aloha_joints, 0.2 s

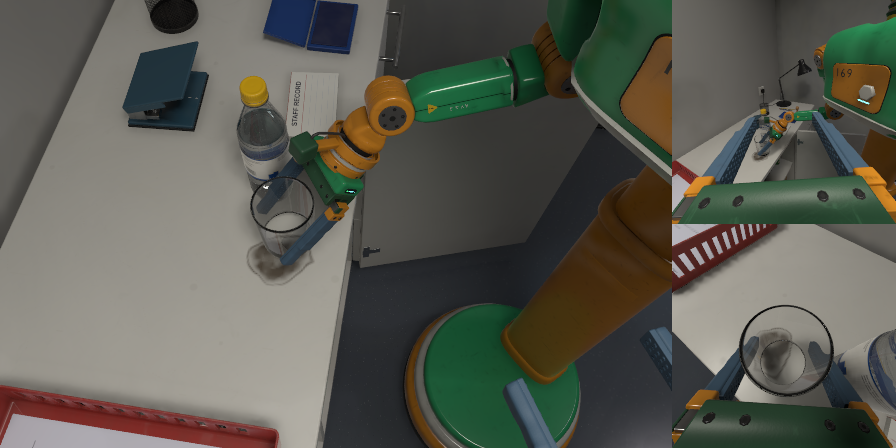R joints -21 -5 27 103 -154 42 -28, 341 -293 419, 68 -10 -72, -17 -99 -1, 75. L joints 41 46 -30 88 -38 89 -71, 314 66 763, -30 -95 -7, -95 30 6, 80. Torso joints 930. Camera 480 46 1113, -27 -38 -89, -81 59 -1
[0.712, 0.809, -0.525, 1.542, -0.662, 1.556, -1.234, 1.00, -0.373, -0.081, 0.477, 1.806, -2.691, 0.730, -0.490, 0.94, 0.930]

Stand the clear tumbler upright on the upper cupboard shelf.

[0.708, 0.813, -0.523, 1.549, -0.660, 1.554, -1.234, 1.00, -0.517, -0.097, 0.435, 1.972, -2.634, 0.764, -0.525, 0.86, 0.930]
